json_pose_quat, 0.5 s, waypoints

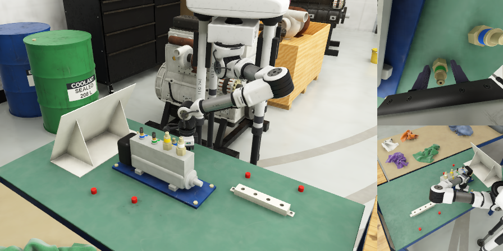R 532 -95 25, -1 0 -100, -91 -41 1, 50. Base. Camera 1612 250 809, -83 -26 -48, -30 95 1
{"arm": {"position": [0.532, -0.095, 0.025], "rotation": [0.002, 0.840, -0.542, -0.002], "gripper": 0.050}, "base": [0.000, 0.000, 0.000]}

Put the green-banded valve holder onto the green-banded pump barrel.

{"arm": {"position": [0.532, -0.095, 0.024], "gripper": 0.000}}
